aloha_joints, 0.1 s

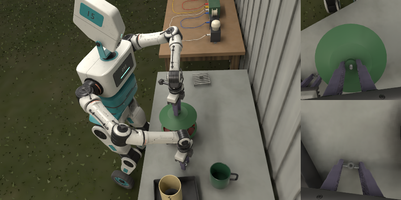R joints 83 29 -107 65 -87 69 -140, 566 -221 776, 0 0 -100, 6 100 0, 41. L joints 108 6 -105 82 110 -80 72, 456 -21 968, 0 0 -100, 0 100 0, 30. Torso joints 359. Base. Camera 854 -876 2049, -39 59 -71, 90 42 -14
[1.883, 0.105, -1.839, 1.437, 1.915, -1.394, 1.258, 0.23, 1.447, 0.498, -1.871, 1.129, -1.516, 1.198, -2.440, 0.32, 0.359, 0.000, 0.000, 0.000]

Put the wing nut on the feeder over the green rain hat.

[1.876, 0.104, -1.842, 1.434, 1.909, -1.389, 1.257, 0.19, 1.447, 0.497, -1.871, 1.128, -1.515, 1.198, -2.441, 0.23, 0.359, 0.000, 0.000, 0.000]
